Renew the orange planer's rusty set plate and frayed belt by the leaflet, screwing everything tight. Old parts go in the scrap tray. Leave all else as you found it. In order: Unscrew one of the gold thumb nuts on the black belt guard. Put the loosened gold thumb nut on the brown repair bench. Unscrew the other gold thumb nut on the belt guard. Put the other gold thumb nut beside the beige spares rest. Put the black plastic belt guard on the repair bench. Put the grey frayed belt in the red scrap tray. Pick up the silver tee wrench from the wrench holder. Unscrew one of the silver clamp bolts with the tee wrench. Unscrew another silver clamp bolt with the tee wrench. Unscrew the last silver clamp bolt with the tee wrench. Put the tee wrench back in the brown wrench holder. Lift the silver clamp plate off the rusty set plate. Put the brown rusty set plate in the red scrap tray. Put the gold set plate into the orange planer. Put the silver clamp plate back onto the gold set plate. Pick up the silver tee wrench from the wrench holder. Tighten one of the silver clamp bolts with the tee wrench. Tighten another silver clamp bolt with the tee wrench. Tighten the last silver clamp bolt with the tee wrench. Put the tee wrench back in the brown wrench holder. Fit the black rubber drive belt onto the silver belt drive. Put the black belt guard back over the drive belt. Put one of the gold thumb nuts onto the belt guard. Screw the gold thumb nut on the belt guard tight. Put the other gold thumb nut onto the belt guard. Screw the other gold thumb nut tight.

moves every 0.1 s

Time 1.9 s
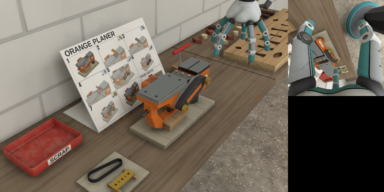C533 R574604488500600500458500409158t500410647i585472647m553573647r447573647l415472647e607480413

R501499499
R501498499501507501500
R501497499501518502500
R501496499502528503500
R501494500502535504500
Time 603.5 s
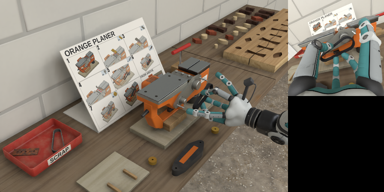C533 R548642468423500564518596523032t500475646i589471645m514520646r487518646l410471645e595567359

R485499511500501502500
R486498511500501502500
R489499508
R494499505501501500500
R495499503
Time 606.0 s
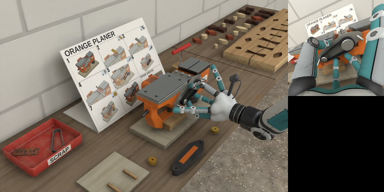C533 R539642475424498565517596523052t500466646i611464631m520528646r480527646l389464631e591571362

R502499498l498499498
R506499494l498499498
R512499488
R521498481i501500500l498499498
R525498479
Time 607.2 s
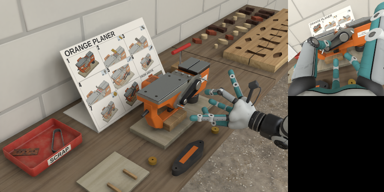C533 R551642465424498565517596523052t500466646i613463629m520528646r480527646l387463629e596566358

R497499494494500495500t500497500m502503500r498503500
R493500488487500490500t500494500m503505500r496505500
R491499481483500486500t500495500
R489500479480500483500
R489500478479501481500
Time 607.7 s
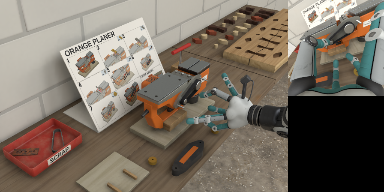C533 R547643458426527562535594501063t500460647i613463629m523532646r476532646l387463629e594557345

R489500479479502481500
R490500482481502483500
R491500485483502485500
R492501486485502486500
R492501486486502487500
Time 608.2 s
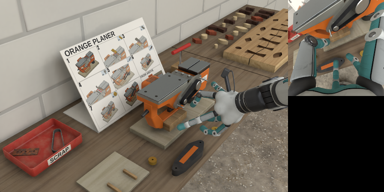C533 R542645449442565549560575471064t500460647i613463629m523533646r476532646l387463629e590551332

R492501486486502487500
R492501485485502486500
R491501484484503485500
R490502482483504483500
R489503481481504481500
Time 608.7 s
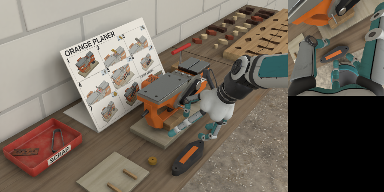C533 R538647440465589530574546451064t500460647i613463629m523533646r476532646l387463629e585551331

R489504481481504480500
R489507482481504480500
R490515483484504482500
R493523487488503486500
R497524492493502492500
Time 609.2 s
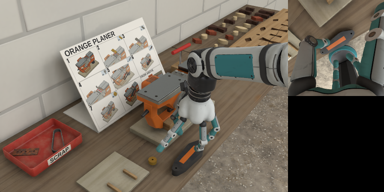C533 R533653431498600503578504438064t500460647i613463629m523533646r476532646l387463629e575558341

R500519497
R500509499
R500502499
hold
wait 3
R501500500
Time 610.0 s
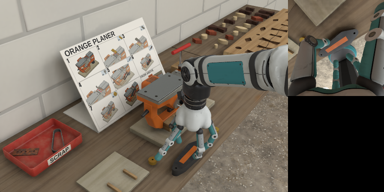C533 R533659430500600500578500437064t500460647i613463629m523533646r476532646l387463629e574559344

R502500500
hold
hold
R501500499
R501505499500499500500
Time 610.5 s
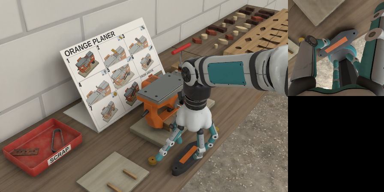C533 R533659430500600501578500438064t500460647i613463629m523533646r476532646l387463629e574559344

R501512500
R501518500500499500500
R501520500
R501517499
R500512499
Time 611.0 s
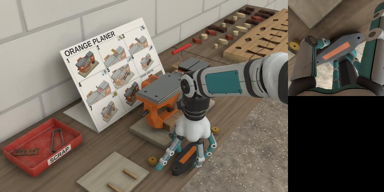C533 R533668430500600500579500439064t500460647i613463629m523533646r476532646l387463629e572561347

R500506499
hold
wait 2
Rt500503500m499498500r502498500
Rt500505500m498497500r503497500
hold
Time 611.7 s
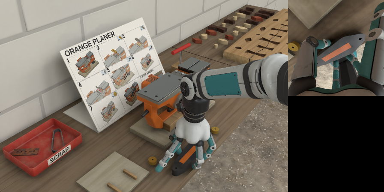C533 R533670430500600500579500439060t500463646i613463629m522531646r477531646l387463629e572562347

Rt500505500m498497500r502497500
Rt500505500m498497500r502497500
Rt500505500m498497500r502497500
Rt500499500m501501500r502497500
Rr502497500
Rt500504499m499498500r501499500
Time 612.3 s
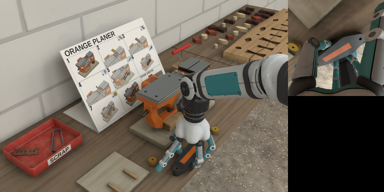C533 R533670430500600500579500439054t500466647i613463629m522530646r481526646l387463629e572562347

Rt500511497i498501502m496493498r503496498l502501502
Rt500515494i495502505m493490496r506492496l505502505
Rt500515494i493502506m492488495r507489495l507503506
Ri493502506l507502506
Ri494502505l506502505
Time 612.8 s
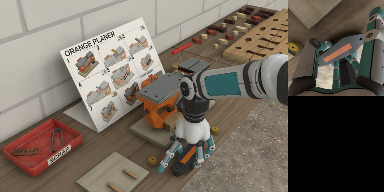C533 R533670430500600500579500439049t500469646i606466635m519529646r483526646l394466635e572562347

Ri494502505l506502505
Rr505489495l506502504
hold
R501495500
R501488500i498500501m495489496r504489496l504501502
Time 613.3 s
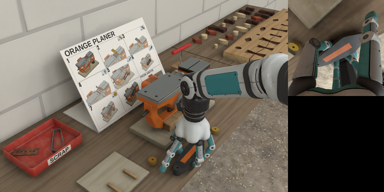C533 R533668430500600500579500439048t500469647i601467639m519528646r483526646l401468640e572562347

R502477501501499502500t500515494l505502503
R504466502503499504500l506502503
R508465506507498509500i498501501l505502503
R512474511512496515500i497501502l504501502
R515484515516496519500i496502502l504501502
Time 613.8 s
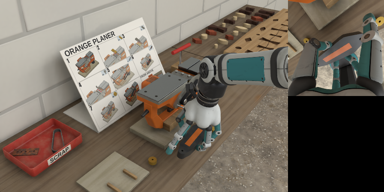C533 R536654434483598513580522444048t500469647i597468641m519528646r482526646l408470644e579556339

R516489516518496520500
R516491516518496519500
R515493515517497517500i496501502m496489496r503488496
R514494514516497516500
R513494512516497515500
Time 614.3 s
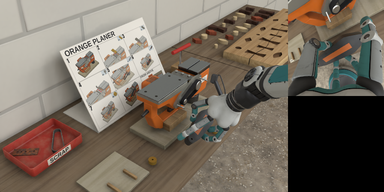C533 R543650443452579539569561461048t500469647i592470644m519528646r482526646l410471645e588551332

R513494512515497514500i497501501
R512494512515498514500
R512495513516498515500
R512494515517498516500
R514493517519497517500
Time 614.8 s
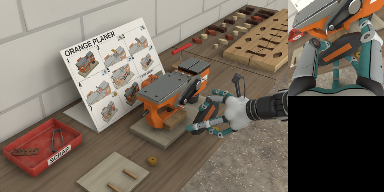C533 R549646451432549555550585485048t500469647i589471645m519528646r482526646l411471645e593553336

R515493518521498518500
R515493518522499519500
R512493520521499518500
R507493522520500517500
R498495520514500512500
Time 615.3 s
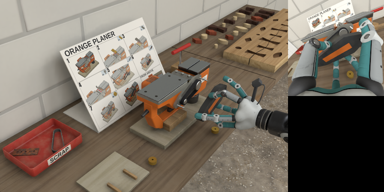C533 R554642462423508563523596517048t500469647i589471645m518528646r482526646l411471645e598563353

R490498514507500506500
R489498507
hold
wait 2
Rm497489497r503488496
hold
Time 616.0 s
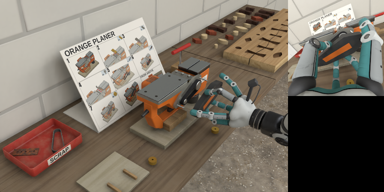C533 R551642466423500563518596522048t500469647i589471645m519528646r482526646l411471645e597566358

hold
hold
hold
R495498502
R489498506500500501500
R487498507
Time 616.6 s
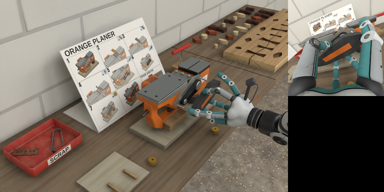C533 R550642467423500563518596522048t500469647i589471645m519528646r482525646l411471645e595567358

R488498507
R491498505t499515493m498489496
R495499503
R497499502
R497499501
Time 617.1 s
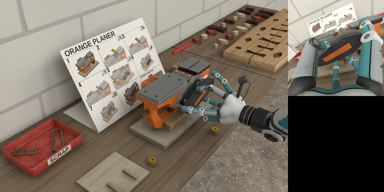C533 R544642470423499563518596522048t500469646i589471645m519528646r482525646l411471645e594568360

R498498500
hold
hold
hold
R496499502t499515494m499489497r502488496
R493499505
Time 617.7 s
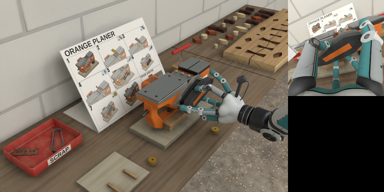C533 R543641471423499563518596522048t500469646i589471645m519528646r482526646l411471645e593569360

R492499505
R494499504
R495498503
R496498502
hold
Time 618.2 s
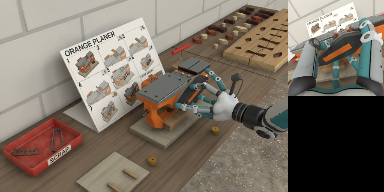C533 R540641474423499563518596522049t500469646i589471645m519528646r482525646l411471645e592570362

R499499499
hold
hold
R499498500
R498498501
R497499501
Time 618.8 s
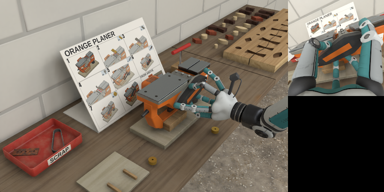C533 R539642475423500563518596522049t500469646i589471645m519528646r482525646l411471645e591570362

R497499501t499515493m500489497
R498498500
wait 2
Rt500508497m500495499r501494498
Rt500500501m499500500r500499500
Rt500499500m500501500r500501500
Rm501500500r499500500
Rt500500499m502500500r499501500
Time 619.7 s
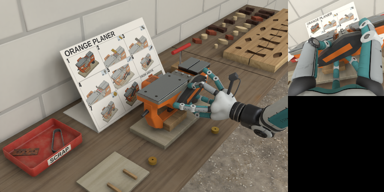C533 R539642475423500563518596522051t500467647i589471645m519530646r482527646l411471645e591570362

Rt500499500m502501500r498501500
Rt500495500i502500499m504504500r496504500l498500499
Rt500493500i511496494m505505500r495505500l488496493
Rt500495500i516495491m504503500r497504500l483494489
Ri515495490m502501500l483494488
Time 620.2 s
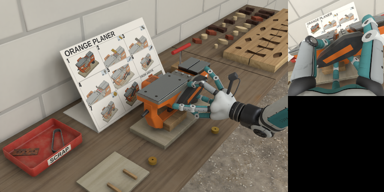C533 R538641475423499563518596522064t500461646i599468640m524534646r477531646l401468640e591570362

Ri512496491m500499500l488496491
Ri509497493m499498500l492498494
R503499497i506498495
R508499493l498500498
R516499486i501500499
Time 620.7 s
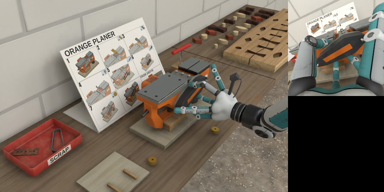C533 R539641474423499563518596522064t500460647i611464630m523533646r477532646l388464630e591570362

R525499478i502499498
R526499477l498499498
R520498483
R512499490i501500499l496498496
Rl497499497
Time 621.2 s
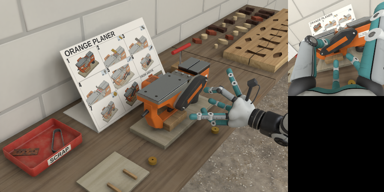C533 R551641465423499564518596522064t500460647i613463629m523532646r477532646l389464631e596566357

hold
hold
Rt500497501i501500499m502502501r498502501l501500500
Rt500485504i494502505m509512504r491512504l506502505
Rt500471504i485505511m519526504r481526504l515505511
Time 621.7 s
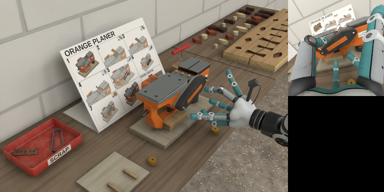C533 R551641465423499563518596522081t500451649i607465635m528539649r472539649l394466636e596566357

Rt500459500i479507513m525534500r475534500l520507512
Rt500468497i482506509m521529496r479529496l517506508
Rt500479495l509503503
Rt500491497
hold
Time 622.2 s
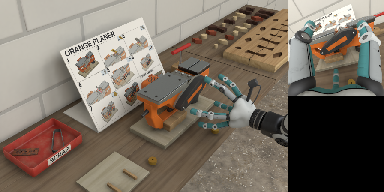C533 R551641465423499563518596522158t500411647i585473647m553572647r448572647l415473647e596566357

hold
hold
R502500499505499486500t500507500i497501500m498497500r502497500l503501500
R503500498510498470500t500511500i493502500m496494500r504494500l507502500
R504499498514494458500t500512500i491503500m494492500r506492500l509503500
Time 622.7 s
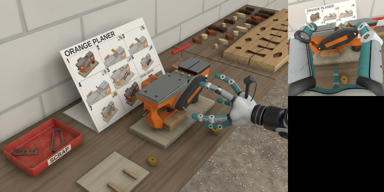C533 R552642465423515562543584532150t500419647i580474647m550568647r451568647l420474647e596563354

R504501498516490452500t500509500i490503500m494492500r506492500l510503500
R505501499515485451500t500506500i490503500m494492500r506491500l510503500
R505501499513482453500t500505500i490503500m494492500r506491500l510503500
R504501499511480458500t500504500i490503500m494491500r507491500l510503500
R503501499509478462500t500505500i489503500m494491500r507491500l511504500
